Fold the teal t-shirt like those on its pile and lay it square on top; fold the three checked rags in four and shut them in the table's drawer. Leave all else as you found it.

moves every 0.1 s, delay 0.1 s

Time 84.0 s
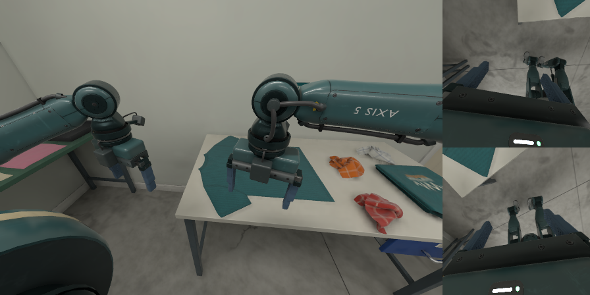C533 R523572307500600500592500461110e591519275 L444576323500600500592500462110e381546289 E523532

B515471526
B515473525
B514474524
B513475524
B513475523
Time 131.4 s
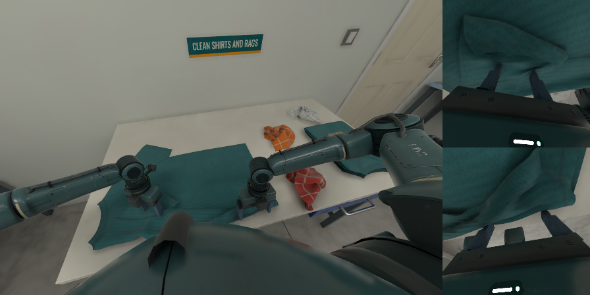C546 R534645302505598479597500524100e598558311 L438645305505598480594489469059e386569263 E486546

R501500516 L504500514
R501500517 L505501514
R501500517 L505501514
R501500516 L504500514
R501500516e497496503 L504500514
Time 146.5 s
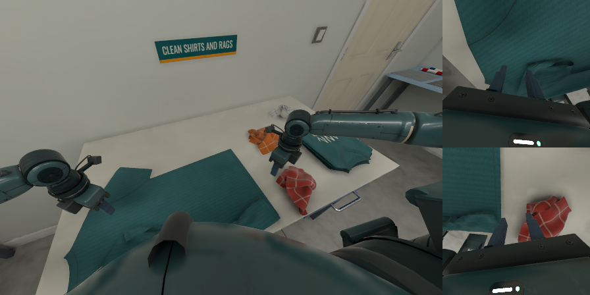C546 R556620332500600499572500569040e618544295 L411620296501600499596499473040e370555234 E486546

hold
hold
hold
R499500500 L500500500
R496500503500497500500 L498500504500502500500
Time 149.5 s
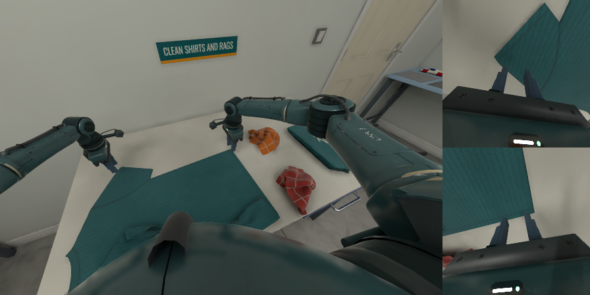C546 R515632374500600500460500592034e567554324 L388632345501600499548499412034e390562271 E486546

R497505505501496500500 L498505506
R499502501
L500500500500500500500
hold
hold
R500504501 L499504500
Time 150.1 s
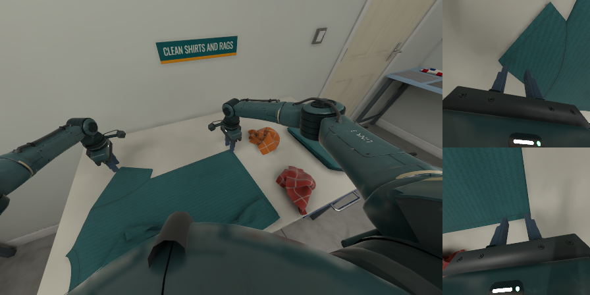C546 R514634376500600500455500589034e563556324 L387634347500600500544500410034e393563274 E486546

R501508502 L499509500
R501514502 L499514501
R501517503 L498516501
R501518503 L497518501
R501517503 L498518501
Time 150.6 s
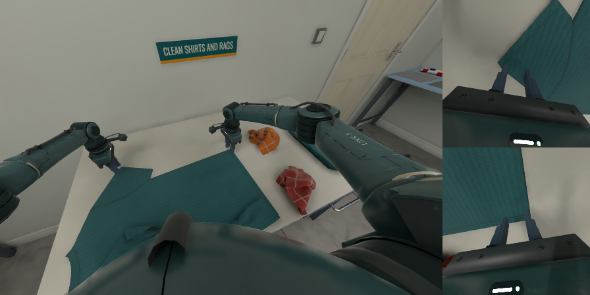C546 R515639377500600500455500589034e561560324 L386639347500600500544500410034e395566275 E486546

R501515502 L498515501
R501511502 L499510501
R501506501 L499505500
R500502500
L500500500
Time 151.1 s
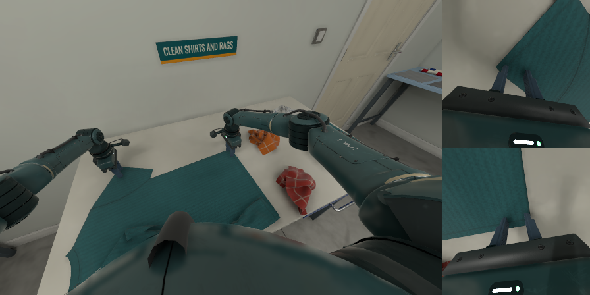C546 R515646378500600500455500589034e558564323 L385646348500600500544500410034e400569277 E486546

hold
hold
R500501500 L500502500
R500503500 L500503500
R500504500 L500504500
R500503500 L500503500
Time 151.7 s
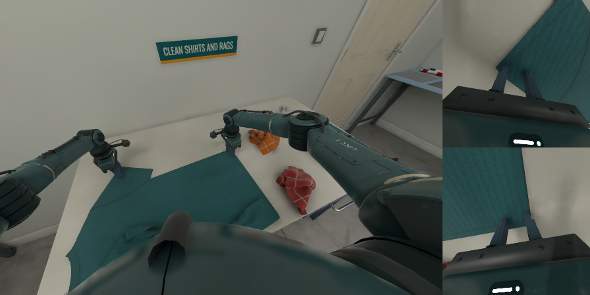C546 R515647378500600500455500589034e557564323 L385647348500600500544500410034e400569278 E486546

R500503500 L500503500
R500503500 L500504500
R500504500
R500505500500500500493 L500503500500500500494
R500504499 L501504499
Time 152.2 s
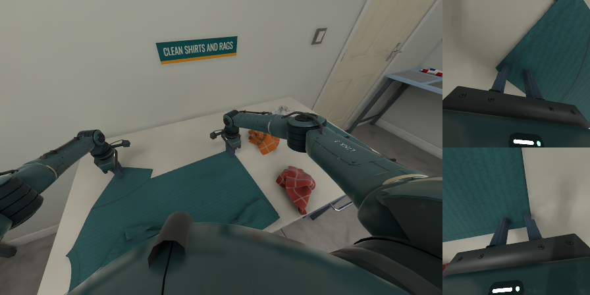C546 R515648378500600500455500590034e556565323 L385647348500600500544500410034e401569278 E486546

R501504498500500500494 L501504498500500500490
R502504497 L501504497
R502504497499500500494 L501504496499500500496
R502504497499500500500 L502504496
R502504497500500500495 L501504496499500500494
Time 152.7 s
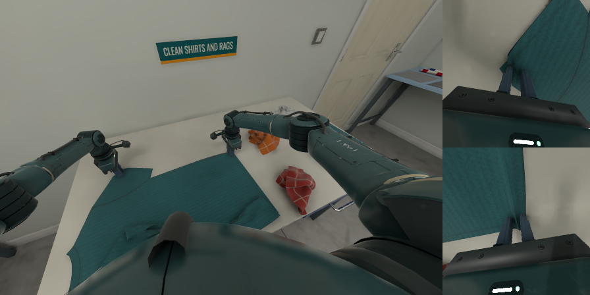C546 R515648378500600500455500589017e558565323 L386647347500600500544500410018e399569277 E486546

R502504496 L501504496
R502504496499500500494 L501504496500500500494
R503504496499500500494 L502504495500500500494
R503504496 L502504495
R503504496 L501504496499500500495
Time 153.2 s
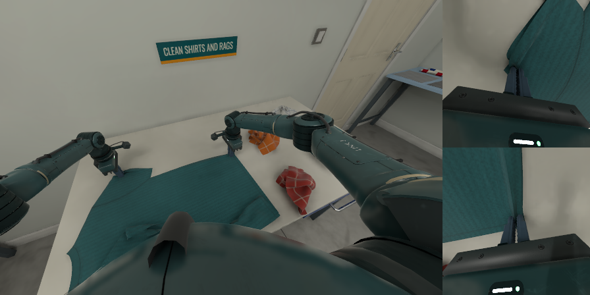C546 R516648376499600501455499589006e560564323 L387647346500600501544501410003e396570275 E486546

hold
R501504499499500499490
hold
hold
R501504499500500500500
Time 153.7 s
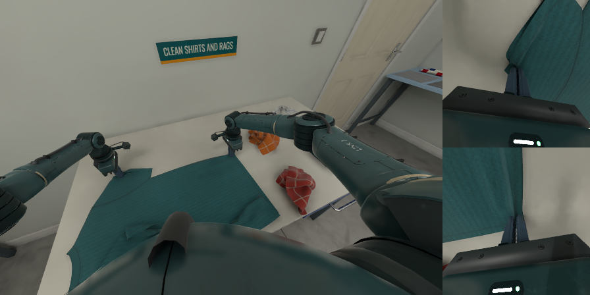C546 R516648375500600500456500590004e561564323 L387647345500600501544501410002e396570274 E486546

hold
R501501499 L501498498
R502497499 L501491497
R502493498 L501481497
R501488498 L501473496
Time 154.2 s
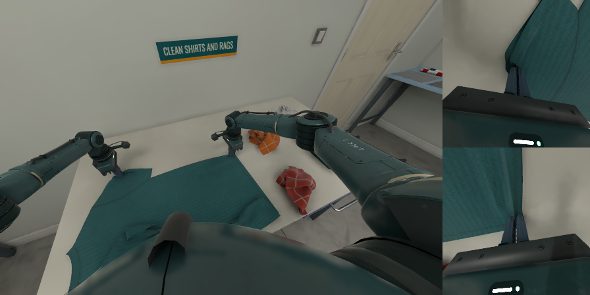C546 R517647375500600500456500590004e562564322 L387646344500600500544500410002e394569272 E486546

R501487497501500500500 L503469493
R502488497502500501500 L505468490501500501500
R503489496503500501500 L507469486502500501500
R503489495503500502500 L508470484503500501500
R503491494503499502500 L508473482503499501500
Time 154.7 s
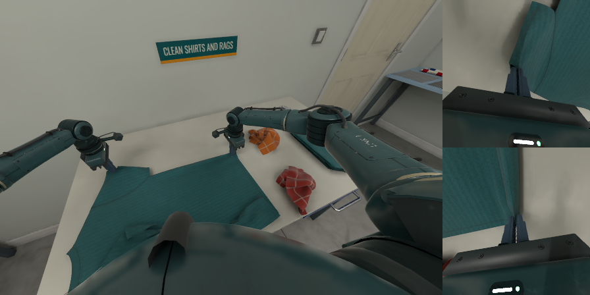C546 R518640373499600504456496590004e568560323 L390628339498600503544503410002e385563265 E486546

R503492494504500502500 L509475481504500502500
R504492493505500502500 L510477479504500502500
R505492492505500503500 L511478477505500502500
R505493491505500503500 L512481475505500502500
R505494491505500502500 L513484474504500502500
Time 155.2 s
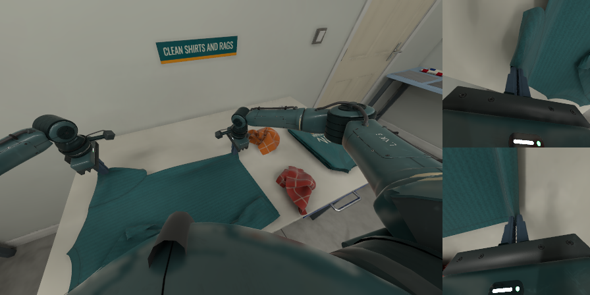C546 R520636369494599512456487589004e578557321 L395615328494599512544513411002e376558252 E486546

R505496491505500502500 L513487474504500502500e490490478
R505497491505500503500 L513489473505500502500
R505497491505500503500e517494494 L514491472505500502500
R505497490505500503500 L514492472505500503500
R504498491505500502500 L513494473505500503500
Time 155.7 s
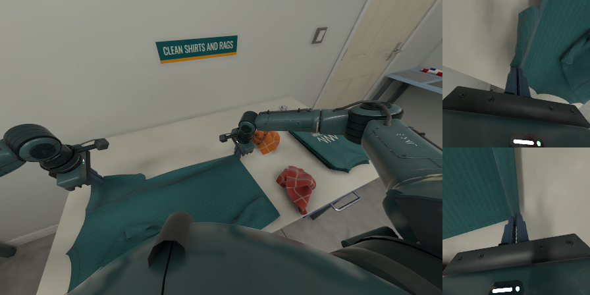C546 R522633364490597521457476587004e588555318 L402608314490597521544523413002e370553239 E486546

R504499491504500502500 L513495475504500502500
R504499493504500502500 L511497479503500501500
R503500495 L507499485502500501500
R501500497501500501500 L504500492
hold
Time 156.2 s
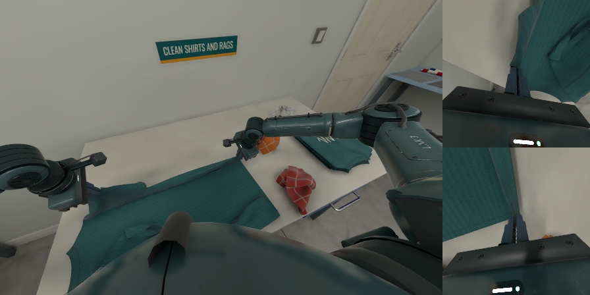C546 R524633361487595527457470585004e594554315 L408606303487595527543530415002e368551230 E486546

hold
hold
L500500500
hold
hold
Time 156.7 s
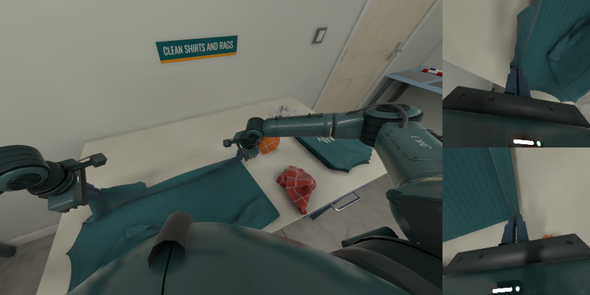C546 R524633360486595527458469585004e594554315 L408606303487595527543530415002e368551229 E486546

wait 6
R501500502 L500500502 B498500501
R501500503 L500500505 B497500502
R502500504501501500500 L500500507 B495500503
R502500506 L500500509501501500500 B494499504
R502500507500501500500 L501500511 B492499505
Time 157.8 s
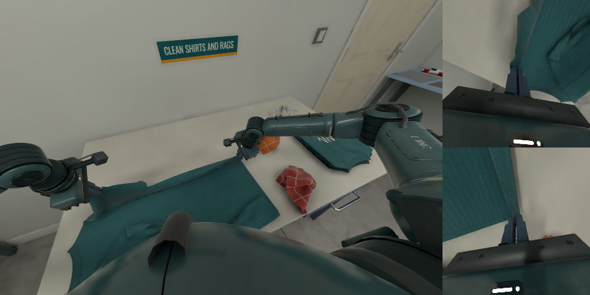C546 R524633361487595528458469585004e594554315 L408607304487595527543530415002e369552231 E486546

R503499508500501500500 L501499513500502500500 B491499506
R504499510 L500500515 B489499507
R503500511500502500500 L500500517500501500500 B488499508
R504500511 L502500518501502500500 B486499508
R505500512501502500500 L502500519 B486499509
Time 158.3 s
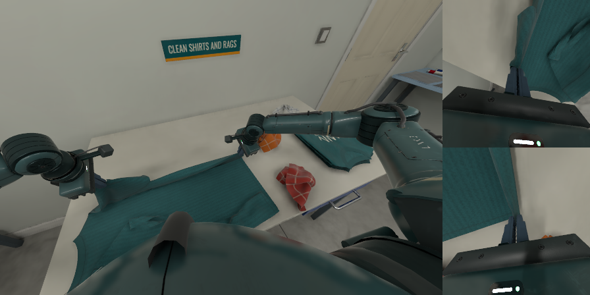C546 R526633366487595528460469586004e593554315 L408607312488596527541530414002e370553237 E486546

R505500513501502500500 L502500520500502501500 B485499510
R505500514500502500500 L501499522500502501500 B484499510
R505500514500502500500 L502500523500502500500 B484499510
R506499514501502500500 L502499522501502500500 B484499510
R506500514500502500500 L502500523501502500500 B483498511
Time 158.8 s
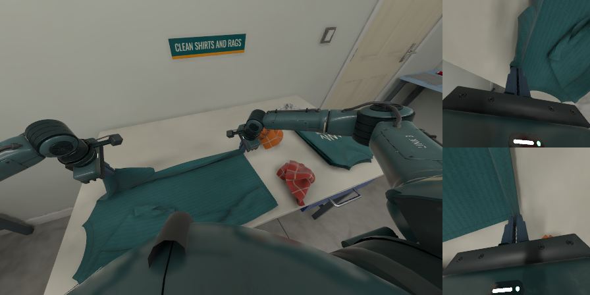C546 R529632373488595528463469588004e592554316 L409607323488595527537530412002e373556246 E486546

R506500514500502500500 L502500523500502500500e507499518 B483498511
R506500514501502500500 L503499522500502500500 B484499510
R506500514501502500500 L503499522500502500500 B484499510
R505500513500502500500 L503501522501502500500 B484499510
R506500512500502500500 L503500520501502500500 B485499510
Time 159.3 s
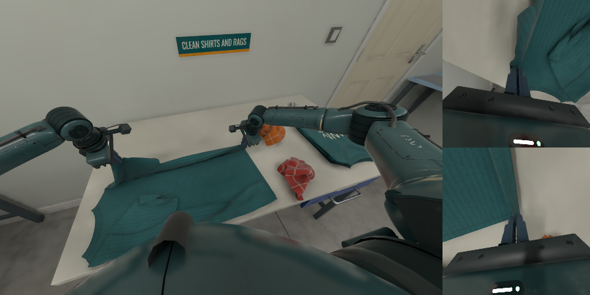C546 R531632380489595529466469589004e589555317 L410606334489595528534530411002e377556254 E486546

R506500511500502500500 L503499519 B486499509
R505500511500502500500 L502500518500502500500 B487499508
R504500510 L502500516 B489499507
R504500508501501500500 L502500513 B490499506
R503500507501501500500 L502500512500501500500 B491499506
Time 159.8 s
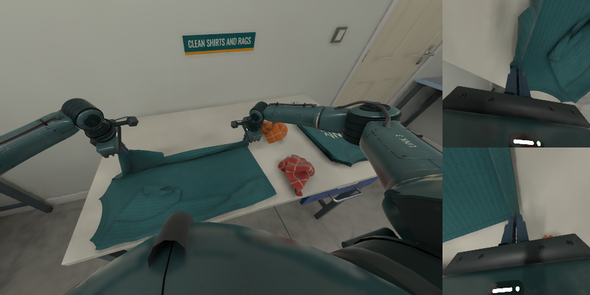C546 R535632386491595529469470590004e587556318 L412606345491595528531530410002e382557263 E486546

R503500506 L502500510 B493499505
R503500505500501500500 L502499508501501500500 B495500504
R502501504 L501500506 B496500502
hold
hold
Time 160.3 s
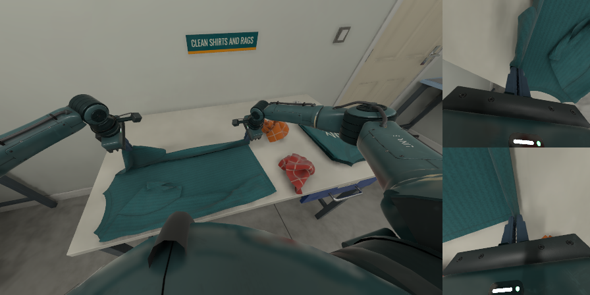C546 R536632389491595530471469590004e586556318 L413606349491595529530530409002e384557266 E486546

hold
hold
hold
hold
hold
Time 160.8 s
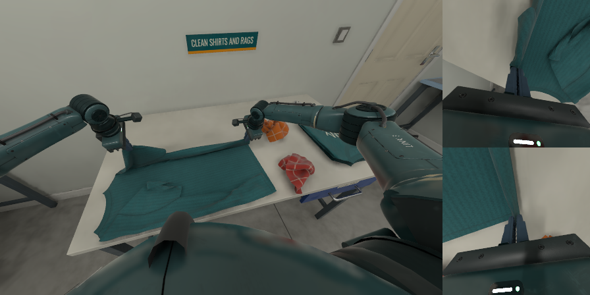C546 R536632389491595530471469590004e586556318 L413606350491595529530530409002e384557267 E486546

hold
hold
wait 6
R500500498501500500500 L502501496501500500500
R501500497502500501500 L503502491502500501500
R502500496504500501500 L505504485504500501500
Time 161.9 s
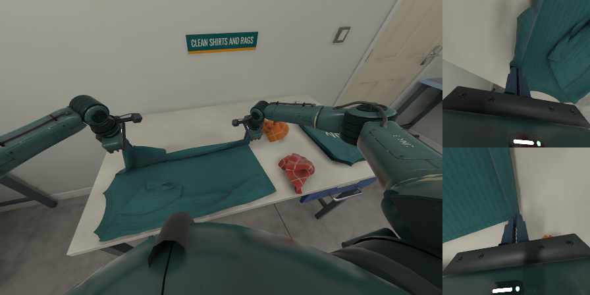C546 R536632389491595530470468590004e586556318 L413607348491595530529531410002e384557266 E486546

R503500494505500502500 L506506482505500501500
R503500493505500502500 L507507479505500502500
R503499493505500502500 L507508478505500502500
R502499493506500502500 L507508478506500502500
R502500492506500502500 L507510478506500502500
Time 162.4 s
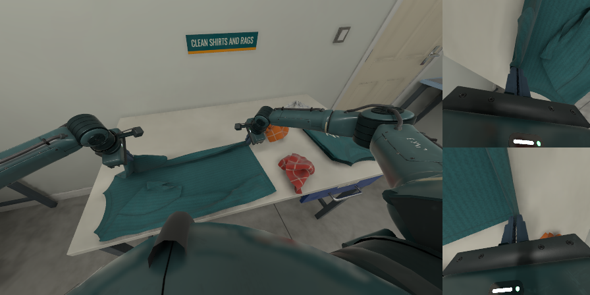C546 R537632386488592538472461587004e593556315 L416609339488592538528539413002e379559258 E486546

R503501492506500502500 L506510479506500502500
R503501493506500503500 L506510479506500502500
R503502493507500503500 L507510479506500502500
R503502493507500502500 L507511479507500502500
R502504493507500502500 L507512479508500502500
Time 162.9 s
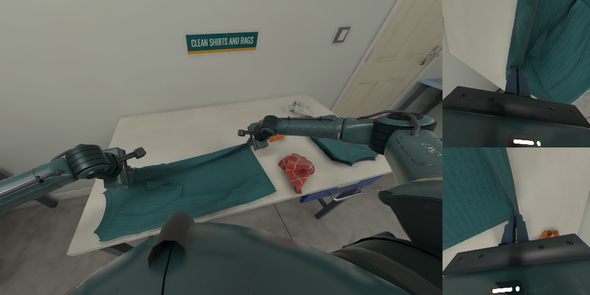C546 R539633382484586549474448581004e600557311 L420615327484586549526551418002e376562249 E486546

R502505493508500503500 L507513480508500502500
R503506493508500503500 L506514481507500502500
R502506494508500503500 L506514482507500502500
R502506495507500502500 L505515483507500503500
R502507495507500502500 L505516484508500503500
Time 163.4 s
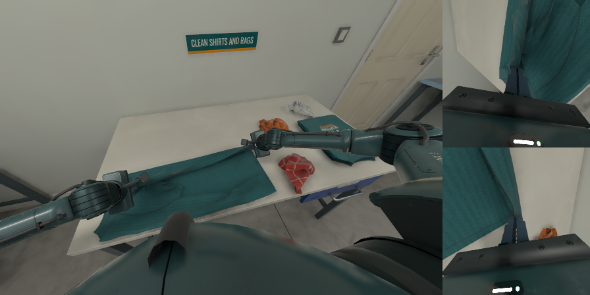C546 R540636378480577560476436573004e605560306 L423623317481578560524563426002e374566240 E486546

R502507495508501503500 L505517486508500502500
R502507495508501503500 L504518487507500502500e503510493
R501507496507500502500 L504519488507500502500e503510495
R501506497506500502500e502507495 L504518490506500502500
R501505497505500502500 L503515492505500502500
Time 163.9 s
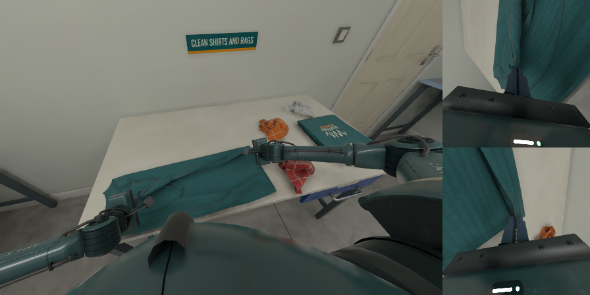C546 R541639375478568570479427565004e608566301 L426632309478568570521573435002e375572236 E486546

R500504498504500501500 L501511494504500501500
R500503499 L500507497
hold
L500500500
hold
hold
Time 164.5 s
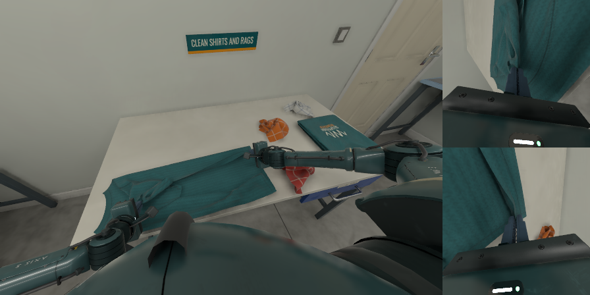C546 R541641375477564573480424561004e608568300 L426636307477564573520576439002e376575234 E486546

L500500500
hold
R500499499500500500510 L500501499500500500512
R501499498 L501502498
R502499497500500500513 L501503497500500500519
R501499496 L502502496
R501499495 L502501495
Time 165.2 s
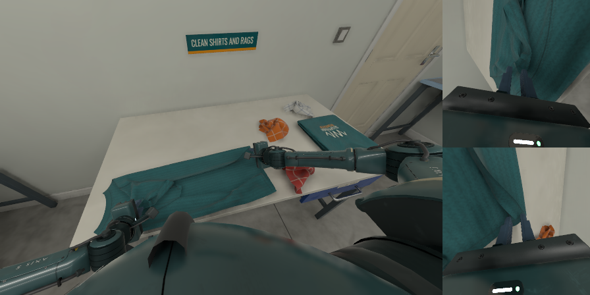C546 R541640374477565573480424561022e609568299 L427637307477564573520576439023e377576234 E486546

R502500493 L502499493
R504500491 L502498491
R504499487 L504497487
R505499484498500499500 L505496484498500500500
R507498481494500498500 L506494481493500498500
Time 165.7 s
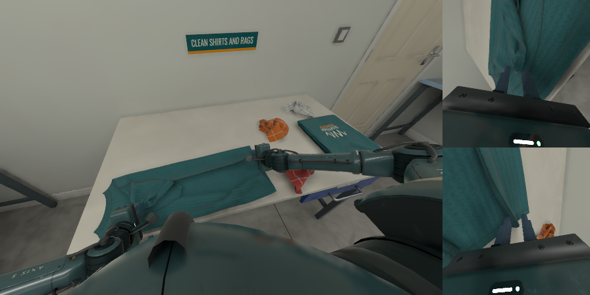C546 R542640370477565573480424561022e611567297 L428636302477565573520576439026e376576232 E486546

R507492481489500497506 L506490481489500496504
R507484481486500495500 L505483484486500496500
R505477481484499494511 L503477488484500496506
R505472483482499494500 L503472492483500495500
R504476487485500496500 L502476496486500495500
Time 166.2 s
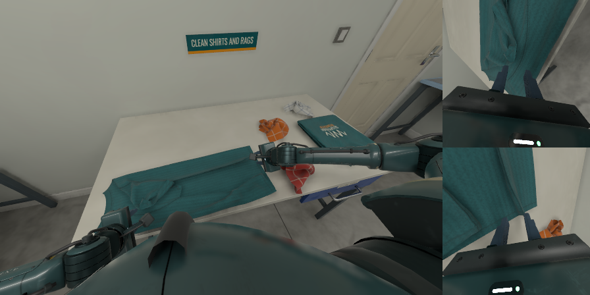C546 R546634360482579559476438575034e615558295 L431629293481579558524561425034e374571231 E486546

R501487494 L501487499
R500497498498500499500 L500497500
hold
hold
B503502504
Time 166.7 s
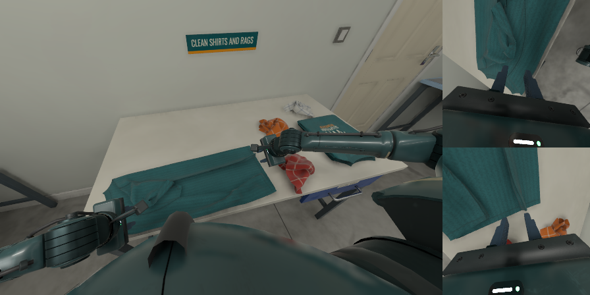C546 R547627356485587548473450582034e616554296 L431623292485586548527550418034e372566233 E486546

B510508517
L499501500499500500500 B520516535
B528523551
B534528561
B536530565
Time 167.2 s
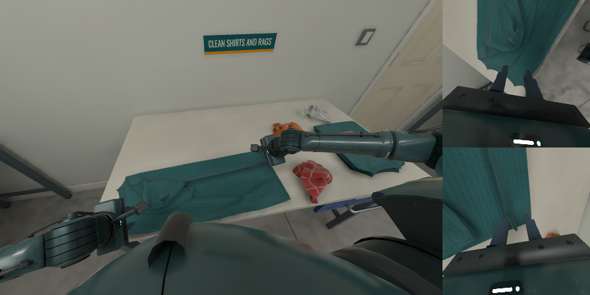C546 R546627356485586548474450582034e612554300 L431623292485587548527550418034e370567232 E486546

B534529562
B529525553
B521518539
B511509521
hold
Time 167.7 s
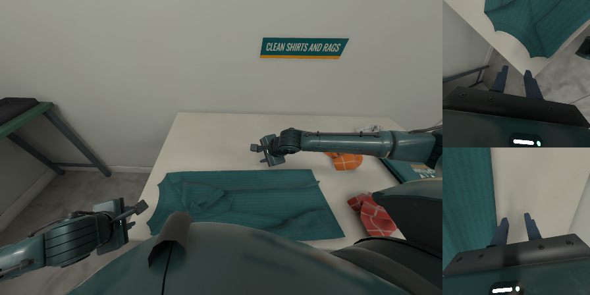C546 R547627356485587548473450583034e617554295 L431623292485587547527550417034e373566233 E486546

hold
hold
hold
hold
hold
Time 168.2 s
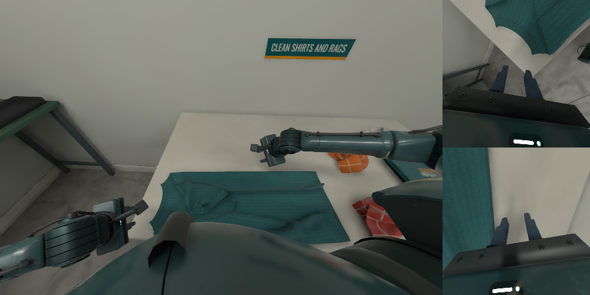C546 R547627356485587548473450582034e616554296 L431623292485587547527550417034e373566233 E486546

R499500500
R495497500499503500500 L501499500499499499500
R489494500498506501500 L502497500498497498500
R482491499497509502500 L503495500498495497500
R478490499496511502500 L504495500497494496500
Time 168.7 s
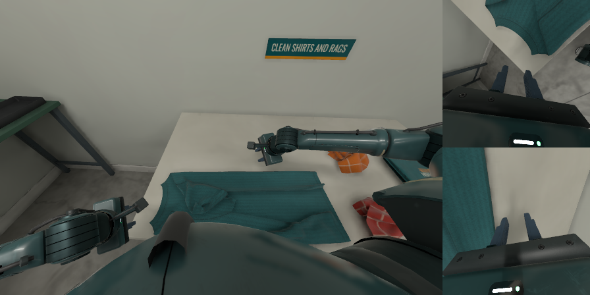C546 R544626356487587547479451585034e615554297 L432622292485588545530548417034e373566234 E486546

R475488499495513503500 L504494500497493495500
R473488499494514503500 L504494500497492494500
R471488498495514503500 L505494499496491494500
R471488497495514502500 L505494500496491494500
R472489497495515502500 L505493500496492495500
